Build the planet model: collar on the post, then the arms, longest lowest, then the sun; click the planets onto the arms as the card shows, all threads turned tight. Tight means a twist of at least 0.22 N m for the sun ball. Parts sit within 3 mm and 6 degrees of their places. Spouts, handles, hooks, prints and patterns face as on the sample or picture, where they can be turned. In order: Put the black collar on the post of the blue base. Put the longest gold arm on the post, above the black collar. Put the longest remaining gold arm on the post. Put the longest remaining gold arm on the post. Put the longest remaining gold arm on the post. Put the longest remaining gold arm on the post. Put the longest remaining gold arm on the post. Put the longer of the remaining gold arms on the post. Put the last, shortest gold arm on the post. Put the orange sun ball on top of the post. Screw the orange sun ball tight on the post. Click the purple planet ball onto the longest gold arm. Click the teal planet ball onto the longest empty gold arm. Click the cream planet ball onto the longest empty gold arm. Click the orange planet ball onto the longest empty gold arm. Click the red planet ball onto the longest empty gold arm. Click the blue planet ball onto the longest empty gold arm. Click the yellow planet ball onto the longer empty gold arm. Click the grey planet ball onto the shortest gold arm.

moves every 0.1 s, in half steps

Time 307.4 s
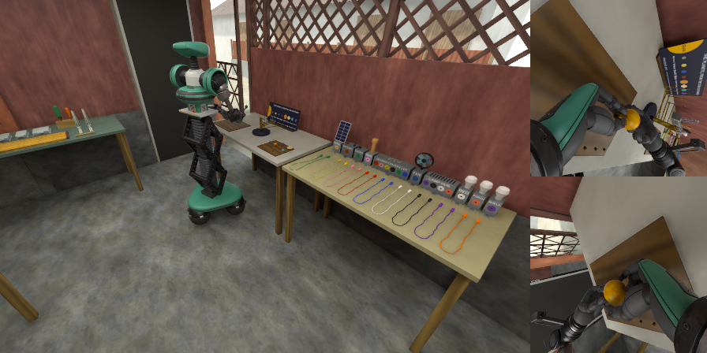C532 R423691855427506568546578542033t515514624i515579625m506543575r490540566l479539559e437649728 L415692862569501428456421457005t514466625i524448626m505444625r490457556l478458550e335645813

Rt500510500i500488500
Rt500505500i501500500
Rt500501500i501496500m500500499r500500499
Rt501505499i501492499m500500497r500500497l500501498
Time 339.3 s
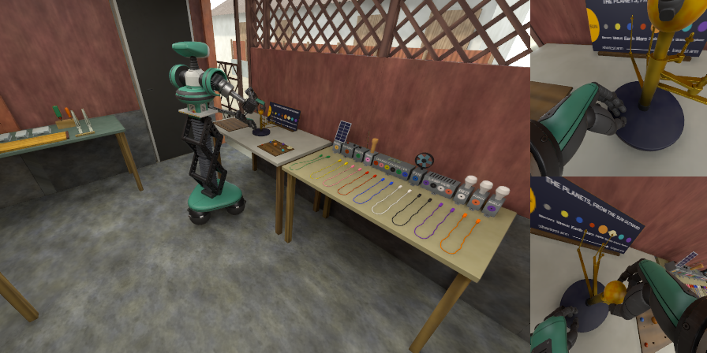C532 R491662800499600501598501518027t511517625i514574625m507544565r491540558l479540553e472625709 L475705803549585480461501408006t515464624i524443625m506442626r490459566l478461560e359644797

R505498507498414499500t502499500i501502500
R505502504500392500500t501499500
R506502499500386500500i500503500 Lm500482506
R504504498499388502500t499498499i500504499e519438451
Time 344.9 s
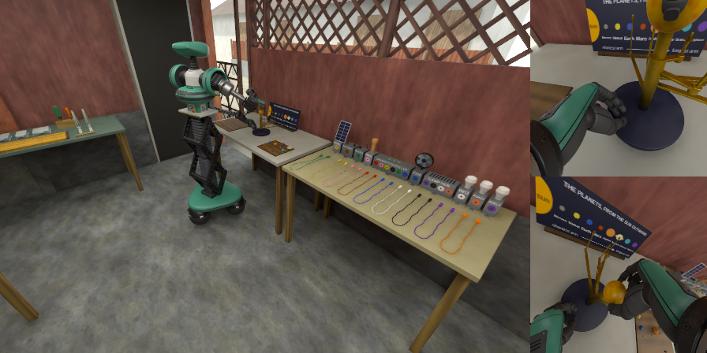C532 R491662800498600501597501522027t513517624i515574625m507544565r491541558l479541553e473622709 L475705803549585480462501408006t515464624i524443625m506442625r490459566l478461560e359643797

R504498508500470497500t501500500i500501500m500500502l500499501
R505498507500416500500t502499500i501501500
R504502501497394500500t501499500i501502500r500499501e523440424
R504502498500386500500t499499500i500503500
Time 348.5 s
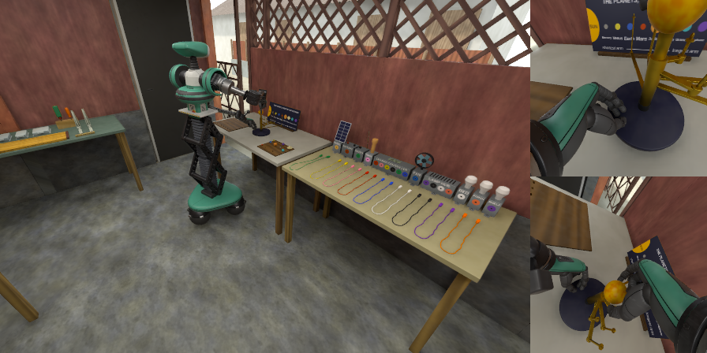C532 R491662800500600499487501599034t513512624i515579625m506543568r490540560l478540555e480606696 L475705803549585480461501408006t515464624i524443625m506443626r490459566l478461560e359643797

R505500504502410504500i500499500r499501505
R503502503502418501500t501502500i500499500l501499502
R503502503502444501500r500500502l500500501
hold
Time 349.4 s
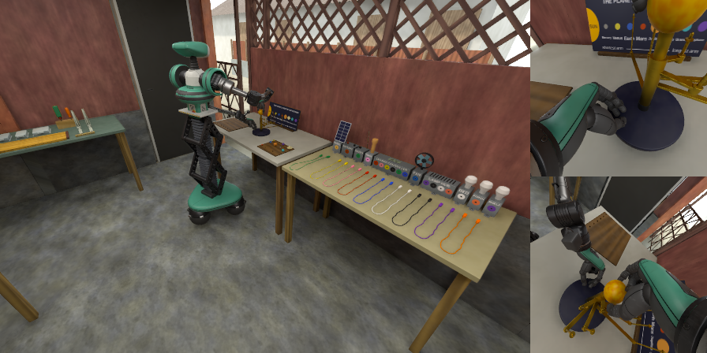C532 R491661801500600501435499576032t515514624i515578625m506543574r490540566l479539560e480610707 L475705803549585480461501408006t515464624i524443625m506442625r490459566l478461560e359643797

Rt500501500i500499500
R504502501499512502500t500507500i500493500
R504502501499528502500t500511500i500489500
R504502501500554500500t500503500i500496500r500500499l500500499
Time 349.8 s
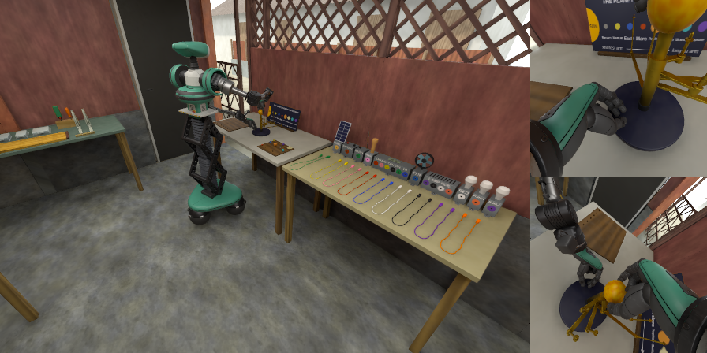C532 R491661801499600501446499584028t514517625i515576626m506543574r490540566l479539560e480610705 L475705803549585480461501408006t515464624i524443625m506442625r490459566l478461560e359643797

R503502500500580500500t501507499i501491499m500500497r500500497l500500498
R502502501500582500500t502513497i502486497l501500497
R500502503502560501500m500500497r500500497
R502500504502540501500t503516497i502483496m500500497r500500497l501501497
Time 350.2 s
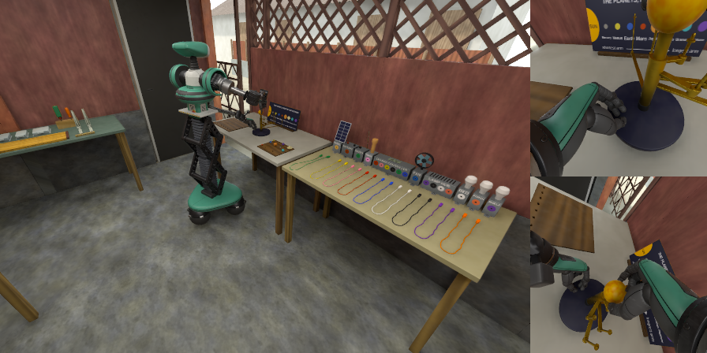C532 R491662801499600501492499600027t513518624i515575625m506543571r490540563l479539557e479607695 L475705803549585480461501408006t515464624i524443625m506442625r490459566l478461560e359643797

R502500504500532500500i501485497m500500497r500500497 Lm501484507
R500500503500530500500m500500497r500500497l500500498
R500500503500530500500m500500497r500500497l500500498
R503500503500530500500
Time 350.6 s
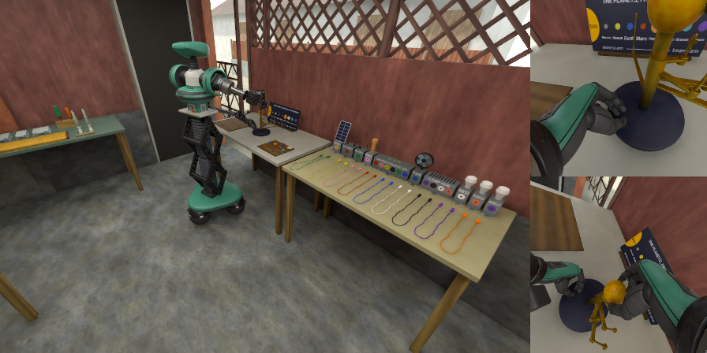C532 R491662801499600501514499599027t513518624i515575625m506544567r490540559l479540554e479606693 L475705803549585480462501408006t515464624i524443625m507443625r490459566l478461560e359643797

R502500504500530500500t504516497m500500497r500501497l500501498 Lm500483507
R502500504497548500500
R502500504499574502500
R502498504500594500500m500501498r499501499l500501498
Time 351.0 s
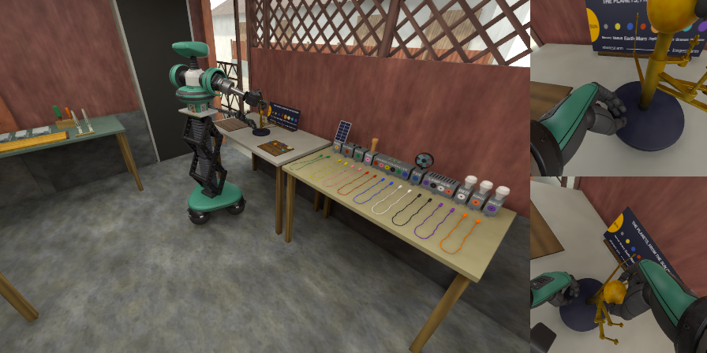C532 R491662800499600501552500586027t514518624i514575625m506544565r490541557l479541552e478608693 L475705803549585480462501408006t515464624i524443625m506443625r490459566l478461560e359643797

R502498504501606498500
R503498505500614500500
R505498507498618499500m500501499r500501499e483558594
R504496508498590499500t503510499i501491499
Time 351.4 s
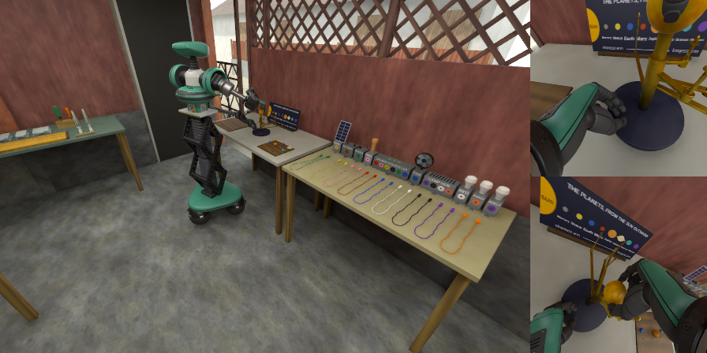C532 R491662800499600501597501524028t513517624i514574625m506545563r490542556l478542551e476618706 L475705803549585480462501408006t515464624i524443625m506442626r490459566l478461560e359643797

R504496508498520499500t501502500i500499500m500500501r500500501
R505498507498452499500t501500500i500501500m500499501r500499501
R505500504500408500500t502499500i501502500
R503502500499390502500t500499500i500503500
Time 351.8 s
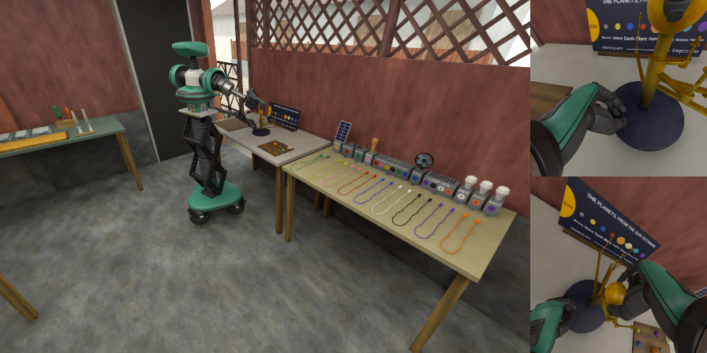C532 R491662801499600501587500548030t514515624i514575625m506544564r490541557l478542551e476616703 L475705803549585480461501408006t515464624i524443625m506443625r490459566l478461560e359643797

R504502498499384502500t499499500i500503500 Lm500483506
R503504500499388502500t499498500i500503500e514444457
R504504501502398501500t500499500i500503500m500500503r500500502l500499502
R507502501502406501500t501500500m500500506l501498505
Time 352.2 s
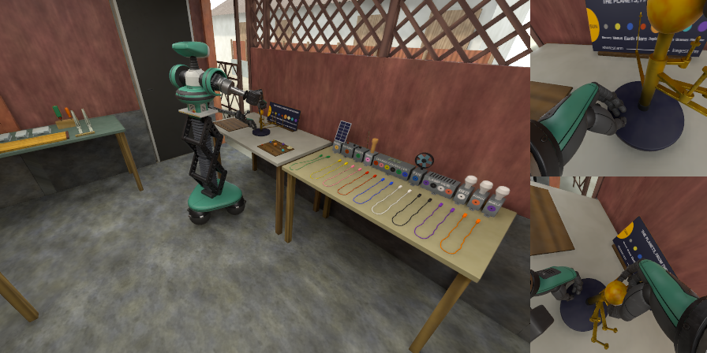C532 R491662801500600500521500598034t514513624i514580625m506544565r490541558l478541552e479606693 L475705803549585480461501408006t515464624i524443625m506442625r490459566l478461560e359644797

R507502501502408501500m500499507r500499506l500499504
R506502502502406501500m500500506r500499504l500499502
R505502504502408501500t501504500i501496500m500500505r500499506l500499505
R503502503500414503500t501509500i501491500r500500504
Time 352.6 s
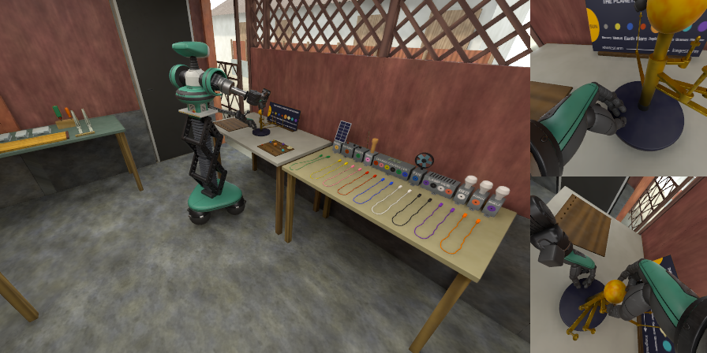C532 R491662801500600501465499594033t514514624i514580625m506544572r490540563l478539556e480607699 L475705803549585480462501408006t515464624i524443625m506442625r490459566l478461560e359644797

R503502503500434503500t501512500i501488500m500500502
R503502503502488501500t500503500i500497500
R503502503500544500500t500507499i501492499m500500498r500501498l501501498
R503502500498578499500t500514497i501488497m500500497r500500497
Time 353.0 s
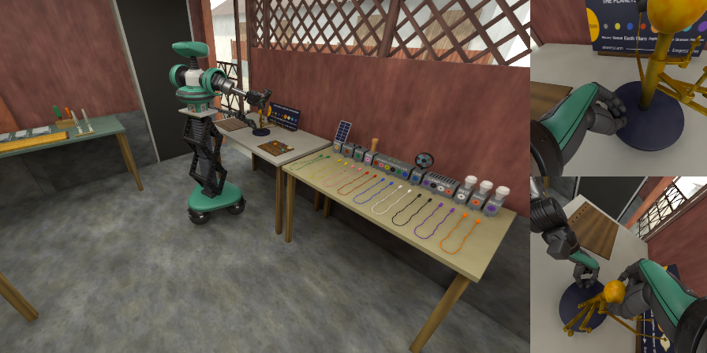C532 R491662801499600501453499588028t515517625i515575626m506544574r490540566l479539559e480609702 L475705803549585480461500408006t515464624i524443625m506442625r490459566l478461560e359644797

R503502500500588500500t501514497l501501497
R503502503500592500500t502516497i501484497m500500497r500500497l500500498
R502500504500592500500m500500497r500500497l500500498 Lm501484507
R502500504500592500500m500500497l500500498
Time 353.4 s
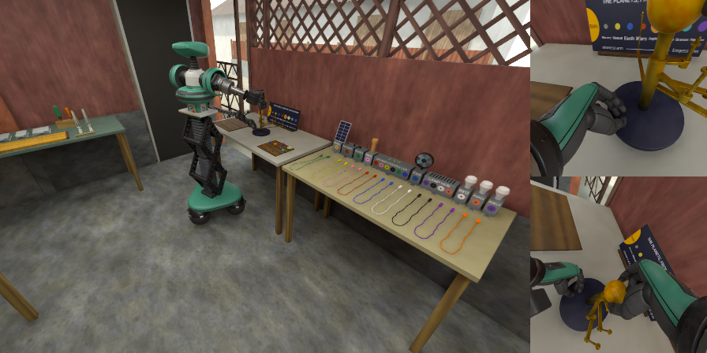C532 R491662800499600500523500597026t514519624i515575625m506544569r490540561l479540556e479605693 L475705803549585480461501408006t515464624i524443625m506442625r490459566l478461560e359644797

R503500505500596500500t503516497m500500497r500500497l500501498
R503498505500604500500
R506498505500612500500m500500497r500501497l500501498 Lm500484507
R506498505500614500500
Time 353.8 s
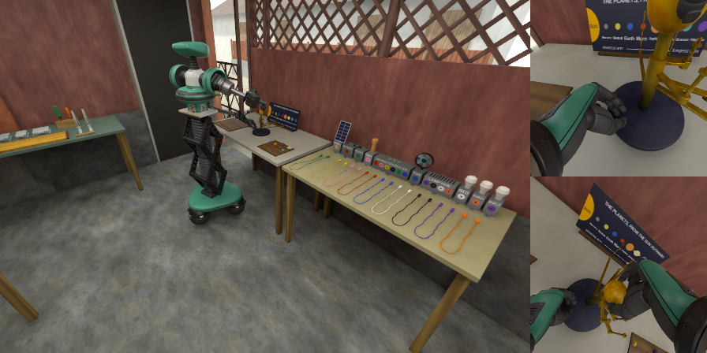C532 R491662800499600501576501565026t514518624i515574625m506544566r490540559l478541554e478612698 L475705803549585480462501408006t515464624i524443625m507442625r490459566l478461560e359644797

R506498505500604500500m500500497r500501498l500501498e486550581
R503498505498586499500t503514498i502488498e487536577
R503498505498532499500t502506499i501495499m500501500
R503498505497472500500t501500500i500501500m500500502r500500501l500499501 Lm500484506
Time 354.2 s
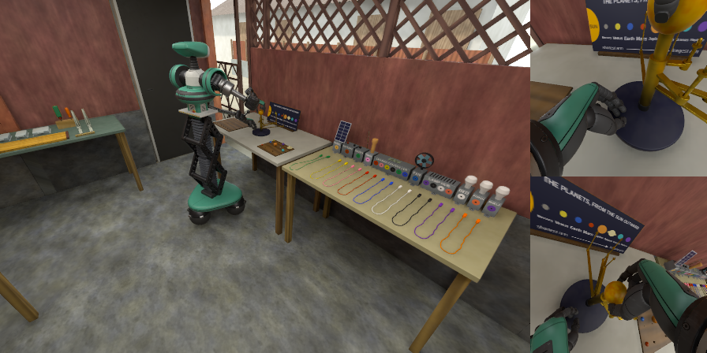C532 R491662801500600502599500516027t513517624i515574625m506544564r490541557l478542552e475619710 L475705803549585480462501408006t515464624i524443625m506443626r490459566l478461560e359644797

R505498504499422502500t501499500i500501500
R503500503499396502500t500499500i500502500
R503502500500386500500t499499500i500502500
R504504498499386502500t499497500i500505500e511444445
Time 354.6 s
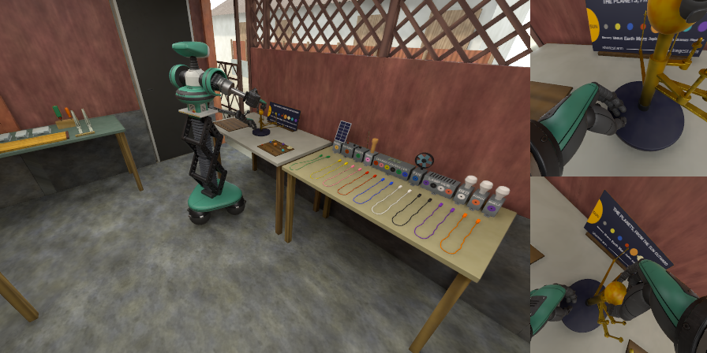C532 R491662801500600500561500579031t514514624i514577625m506544566r490541558l478541553e478611697 L475705803549585480462501408006t515464624i524443625m506443626r490459566l478461560e359644797

R506504499500392503500t500498500m500500504r500500503l500500502
R506502502502402501500t501499500m500500506r500500504l500500503
R504504501502408501500t501501500m500500506r500499503l500500503
R504502501500408503500m500500505r500500502
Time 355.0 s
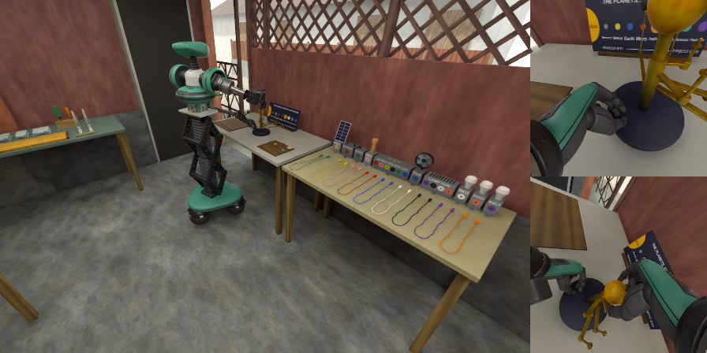C532 R491662800500600500497500600035t514513624i515581625m506544572r490541562l478541556e480605694 L475705803549585480461501408006t515464624i524443625m506443625r490459566l478461560e359643797

R506502502500406503500i501499500r500499505l501498504
R505500504503410503500t501503500i501497500r500500504
R503502503502418501500t501508499i501492499m500500499r500500501l501499501
R503502503502442501500t500503500i500497500m500500501r500500501l500500501
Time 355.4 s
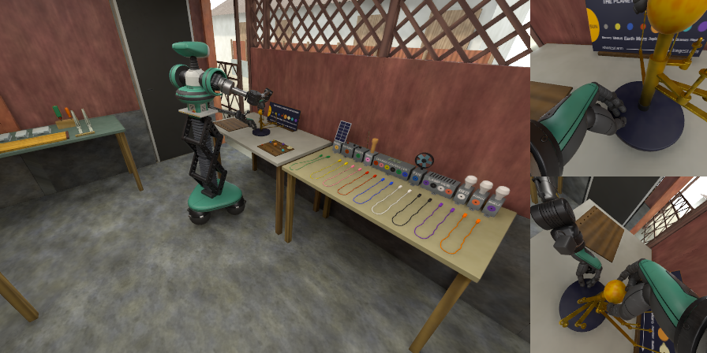C532 R491662801499600501441499580029t515517624i515577625m506544573r491540565l479539559e480609703 L475705803549585480462501408006t515464624i524443625m506443625r490459566l478461560e359643797

R503502503499472502500t500499500i500501500
Rm500500501
Ri500502500
Rt500501500i499500500
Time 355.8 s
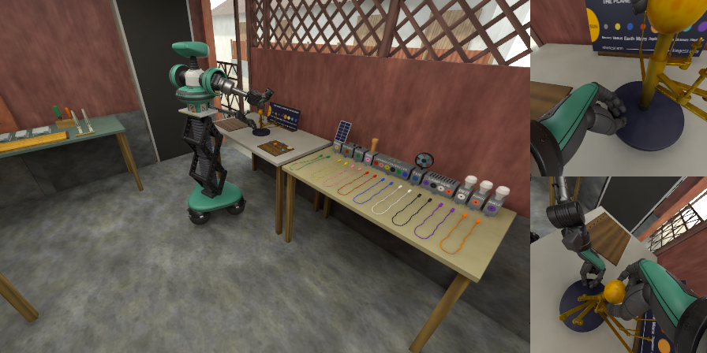C532 R491662801499600501435499576031t515515624i515579625m506544574r491540566l479539560e480609707 L475705803549585480461501408006t515464624i524443625m506443625r490459566l478461560e359643797

R504502501500510500500t500506500i500494500
R504502501501526498500t500507500i500492500e503488474
R504502501501550498500t500505500i501495500m500500499r499500499l500500499
R504502501500578500500t501510499i501491499m500500497r499500497l500500498 Lm500483506
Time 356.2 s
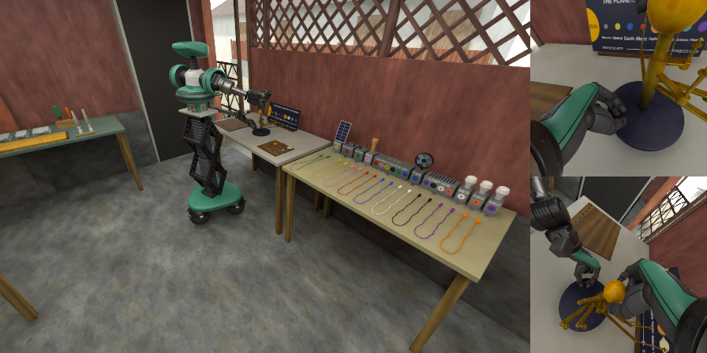C532 R491662801500600501457499590028t515517625i515576626m506544574r490540566l478539559e480607702 L475705803549585480461501408006t515464624i524443625m506443625r490459566l478461560e359644797

R503502500500592500500t501515497i501486497r500500497l501500497
R502502501500594500500t502514497m500500497r500500497l501501497
R503502503502590501500t502515497i501484497m500500497r500500497
R503500503502592501500m500500497r500500497l501501498 Lm500484506
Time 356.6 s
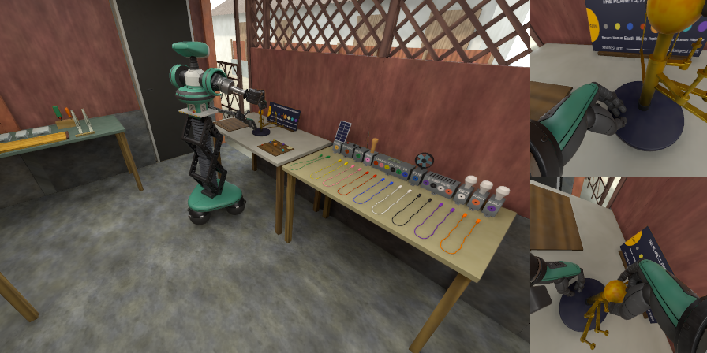C532 R491662800500600501520499598026t514519624i515576625m506544570r490540562l479540556e480604693 L475705803549585480461501408006t515464624i524443625m506442625r490459566l478461560e359644797

R503500503502594501500m500500497r500500497l500500498
R503500505500600500500m500500497l500500498
R506498505500608500500t503515497m500500497r500501497l500500498
R506498505500616500500
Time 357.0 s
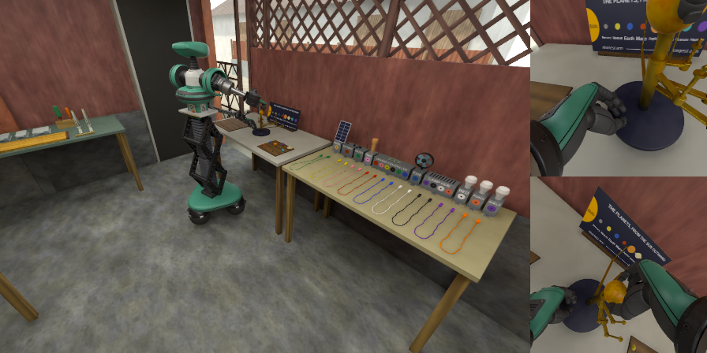C532 R491662800499600502579499561027t514518624i515575625m506544566r490540559l479540553e479610697 L475705803549585480461501408006t515464624i524443625m506442625r490459566l478461560e359644797

R506498505500618500500m500500497r500501498l500501498
R506496505500590500500t502510499i501492499m500500499l500500499
R505498504498520499500t501502500i500499500m500500501r500500501l500500501
R505498504497452500500t501500500i500502500r500499501
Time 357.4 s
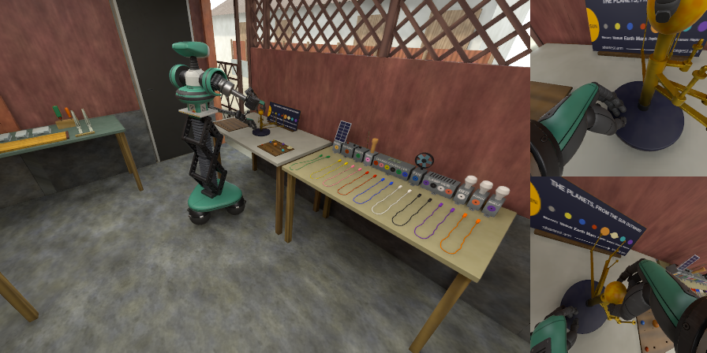C532 R491662801500600502597499526029t513516624i515575625m506544565r490541558l478540553e476618708 L475705803549585480461501408006t515464624i524443625m506442625r490459566l478461560e359644797

R504500501497410500500t502500500i500503500e517450431 Lm500484507
R504502501497392500500t500499500i500503500
R503504500499386502500t499499500i500503500
R503504500499388502500t499498500i500503500e510448456
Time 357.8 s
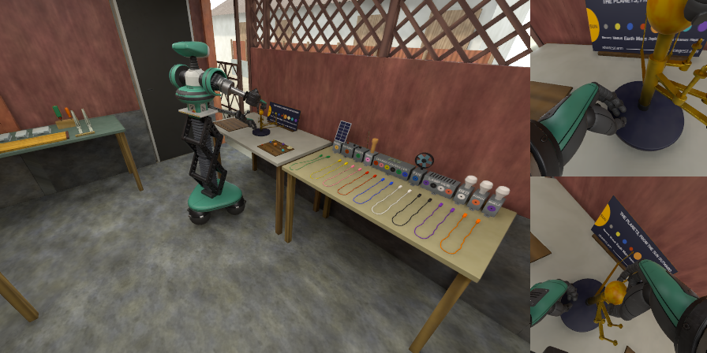C532 R491662801500600500561500579032t514514624i515578625m506544566r490540559l478540553e479608696 L475705803549585480461501408006t515464624i524443625m506442625r490459566l478461560e359643797

R504502501502398501500m500500502r500500502l500500501
R507502501502408501500m500500505r500500503l501499504
R507504501500412503500t501500500m500500506r500499503 Lm501485507
R506502502500410503500m500500505r500500502l501499504
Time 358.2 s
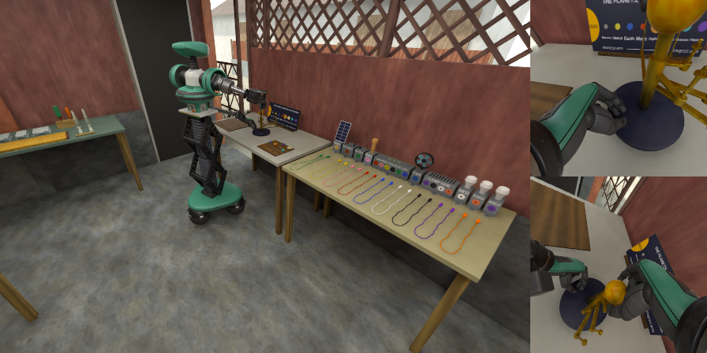C532 R491662800500600500490500600034t514513624i515580625m506544571r490539562l479539557e480603694 L475705803549585480462501408006t515464624i524443625m506443625r490459566l478461560e359643797

R505500504502410501500t501503500i500498500m500500504r500500505l500500503
R505500504502414501500t501508500i500492500
R505502504502428501500t500512500i500488500 Lm500484506
R503502503500478500500t500503500i500497500r500501501
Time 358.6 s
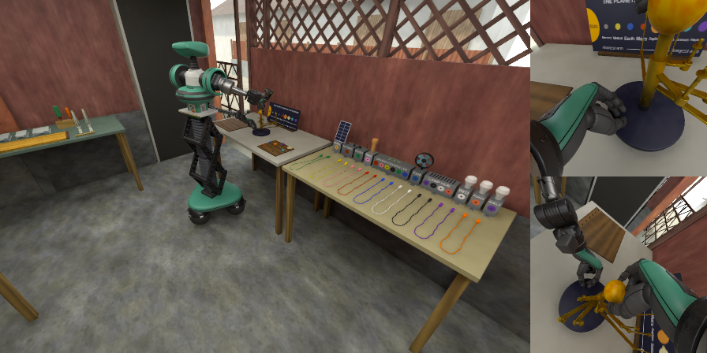C532 R491662801499600502441498580027t516517625i514576626m506543574r490540566l479539559e481608704 L475705803549585480462501408006t515464624i524443625m507443625r490459566l478461560e359643797

R502502501500534500500t499506499i501493499m500500498r500501498l500500498
R503504500500572500500t500513497i502489497m500500497r500500497
R503504500500586500500t501514497i501488497l501500497
R504502501500588500500t503516497i501485497m500500497r500500497 Lm500483506
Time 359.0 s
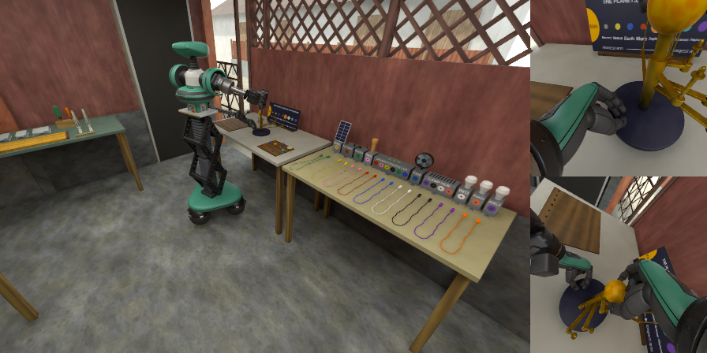C532 R491662800500600501486499599026t513519624i516576625m506544572r491540563l479539557e480605696 L475705803549585480462501408006t515464624i524443625m506443625r490459566l478461560e359643797

R503500503500588500500t504515498m500500497r500500497l501501498
R503500503502588501500m500500497l500500498
R503500503502592501500m500500497r500500497l500500498
R505498504502600501500
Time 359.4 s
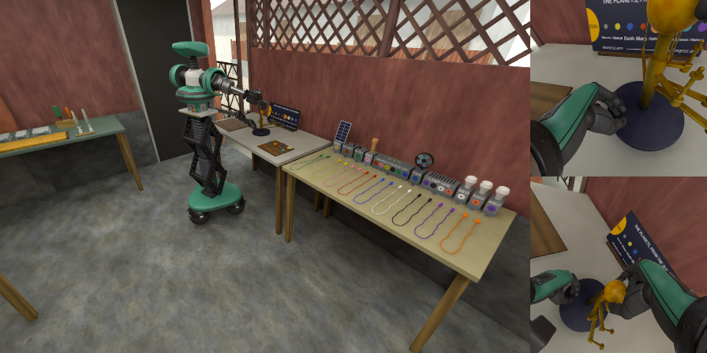C532 R491662800500600501547499588026t513519624i515575625m506544568r491540560l479540554e479604693 L475705803549585480461501408006t515464624i524443625m506442625r490459566l478461560e359643797

R506498505500608500500t505515497m500500497r499500497l500501498
R506498505500616500500
R506498505500602500500t506516497m500500497r500501498l500501498e492548573
R503502503500466500500e504482480
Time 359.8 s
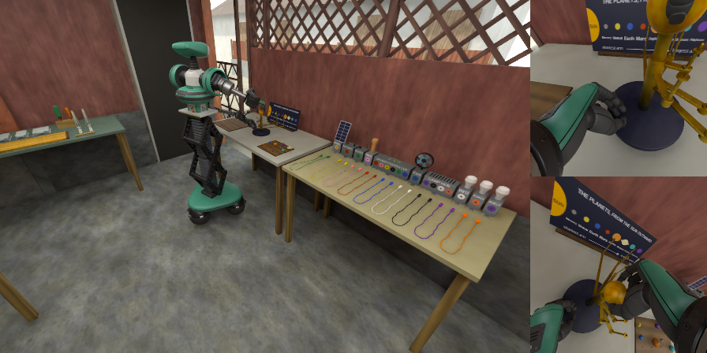C532 R491663801499600502592500540026t511518624i515574625m506544565r490540558l478541552e478614703 L475705803549585480461501408006t515464624i524443625m506442625r490459566l478461560e359643797

hold
Rt506517497i501488498m500501498r499501499l500501499 Lm500484507
Rt498516497i502487498
hold
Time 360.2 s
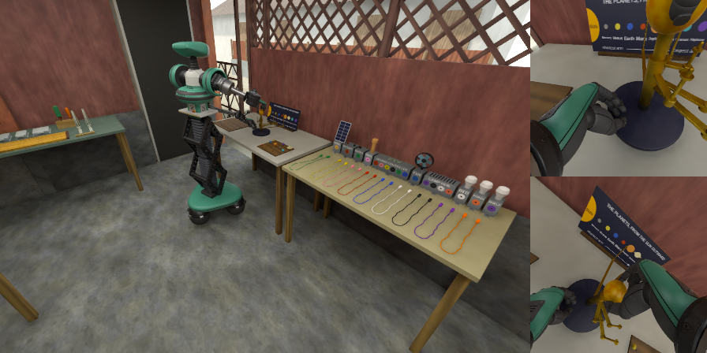C532 R491662800499600502574499567026t519518624i514575625m506545563r490541557l478542551e479610697 L475705803549585480462501408006t515464624i524443625m506442625r490459566l478461560e359643797

Rt498510499i501492499
R502500501497500500500t500502500i500499500m500500501r501500500
R500498500496484502500t501499500i500501500
R499500502496446502500t501498500i500501500
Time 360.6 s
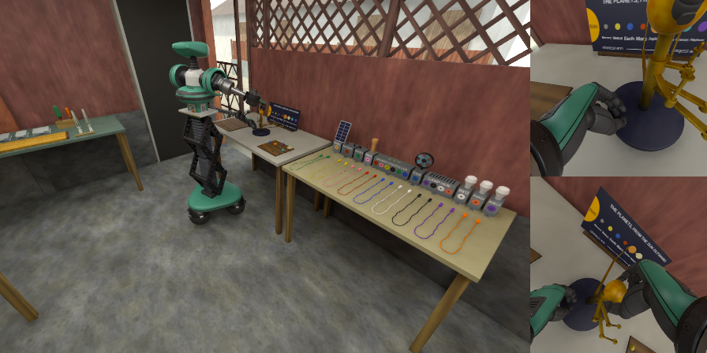C532 R491662800499600500568501573029t519518625i513578625m506545563r491541557l478542551e479609697 L475705803549585480462501408006t515464624i524443625m506443625r490459566l478461560e359643797

R500502500497414503500t500497500i500501500
R501504498500406503500t500497500i500501500e508462478
R504504498502408504500t499496500i501502500m500499503r499499502l500498502
R504502501503410503500t497497500i502502500m500499507r499499504l500499502
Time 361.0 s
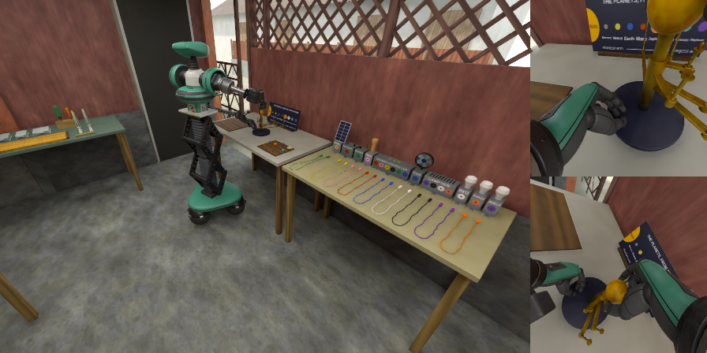C532 R490662800499600499518501598033t519515625i513581625m506544564r491541557l478541552e480603693 L475705803549585480462501408006t515464624i524443625m506443625r490459566l478461560e359643797

R506502502503410503500m500499507l501498505
R505502504502426501500t497499500i501500500m500500506r500500506l500500504
R503502503502458501500t498500500m500500504l500499502
Rm500500503r500500504l500500502
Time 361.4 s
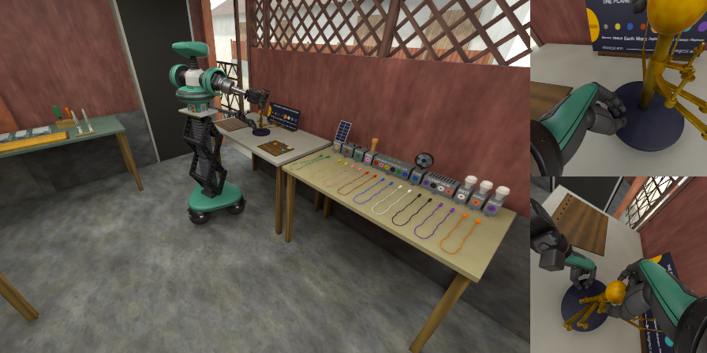C532 R490662800499600500469499595035t516513625i515581625m506543573r490540564l478540556e481605698 L475705803549585480461501408006t515464624i524443625m506443625r490459566l478461560e359643797

hold
R504502501499500502500t499505500i500495500m500500501r500500502l501499503
Rt500510500i500489500
Rt500511500i500488500
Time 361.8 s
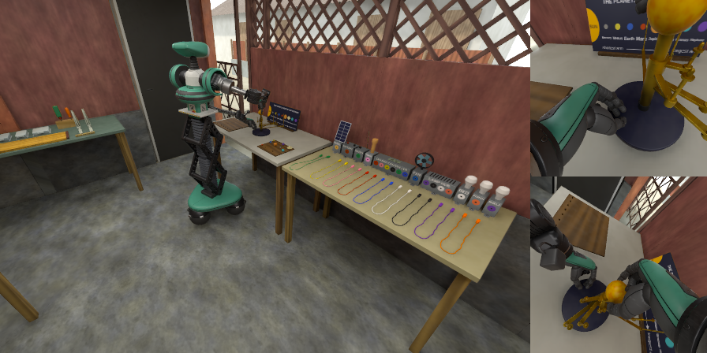C532 R490662800498600500469499595027t515518625i515577626m506543574r490540566l479539559e481605698 L475705803549585480461501408006t515464624i524443625m506443625r490459566l478461560e359643797

Rt500501500i500498500
Rt500508498i501490498m500500498r500500498l500501499
Rt501519495i502480495m500500497r500500497l501500497
Rt502524494i503475494m500500497 Lm501483506
Rm500500497r500500497l501500497
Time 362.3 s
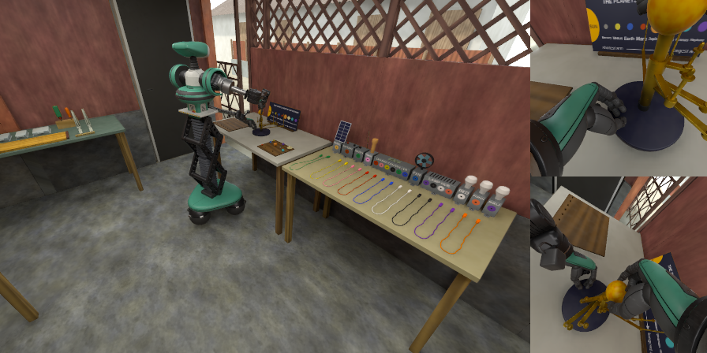C532 R490662800498600500469500595025t515520624i515576625m506543571r490540564l479539557e481605698 L475705803549585480461501408006t515464624i524443625m506443625r490459566l478461560e359643797

Rt501525494i503472493m500500497r500500497
Rm500500497l500500498
Rm500500497r500500497l500500498
hold
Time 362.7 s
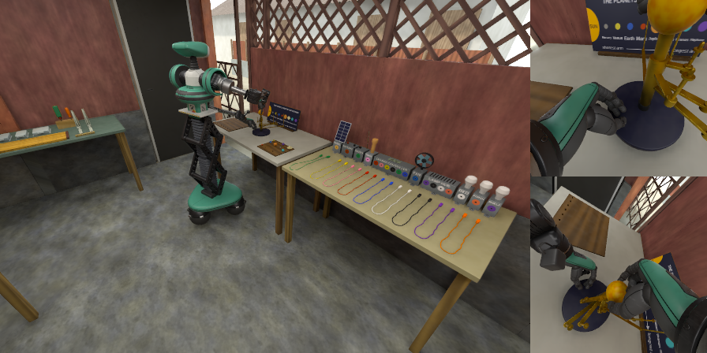C532 R490662800498600500469500595025t515520624i514576625m506543567r490540560l479539554e481605698 L475705803549585480461501408006t515464624i524443625m507442625r490459566l478461560e359643797

Rt502525493m500500497r500501497l500501498 Lm500484506
R506502502500506500500
R506502502500516500500
R506502502500526500500i504473493m500501498r500501498l500501499
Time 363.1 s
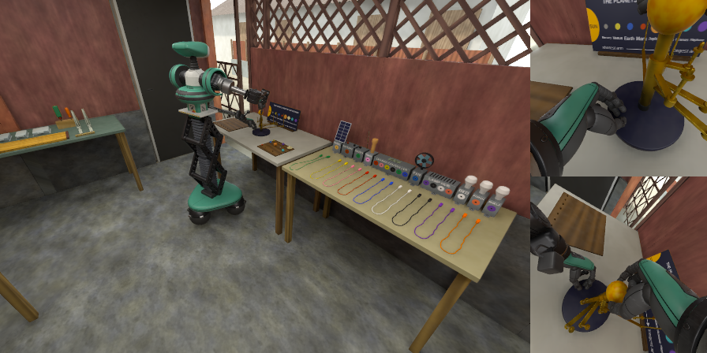C532 R490662800498600500475500597025t514520624i515575625m506543565r490541558l479540552e481605697 L475705803549585480461501408006t515464624i524443625m506442625r490459566l478461560e359643797

R506500502498536499500
R507500501498540499500
R507500501500542500500t507525494m500501499r499501499l500501499 Lm499484506
R509500502500544500500
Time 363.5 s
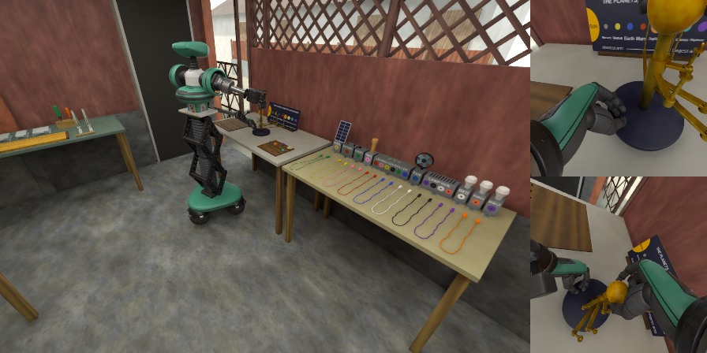C532 R490662800498600500498500600025t510520624i518575626m506545563r490542557l478541551e480603694 L475705803549585480461501408006t515464624i524443625m506442625r490459566l478461560e359643797

R509500502498544499500t510525494r499501499
R510500500498540499500t512526493 Lm500484506
R506502502500496500500
Rt515526493r500501500
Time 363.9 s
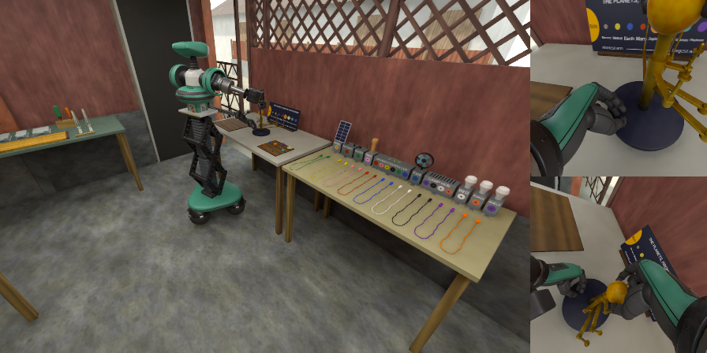C532 R490662800498600500510500599025t510520624i518575626m506545563r489542556l478542551e480603693 L475705803549585480461501408006t515464624i524443625m506442625r490459566l478461560e359643797

hold
Lm500484506
R502502501
Rt513526493
R502502501499508502500
R502502501499516502500 Lm501484507
